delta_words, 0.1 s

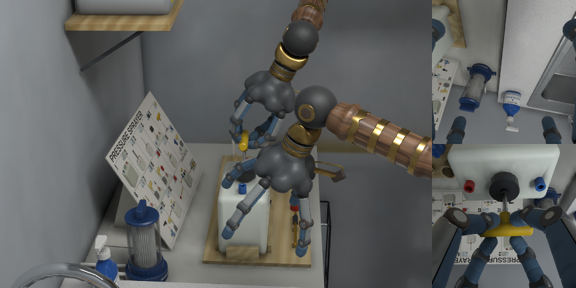R 53 785 1578, -44 90 5, -73 -32 -60, 28, tips 0 -22 179, 25 0 178, -1 26 178, -29 1 178. L 77 817 1272, -33 93 15, 66 35 -67, 195, tips 0 110 179, 110 0 179, 0 -110 179, -110 0 179. Base. Camera 1084, -1 45 89, 100 3 0

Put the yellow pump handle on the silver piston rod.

R down 6 close 15t499504498i497502499m502495498r504498498 L right 0i500500500r500500500 B500500500
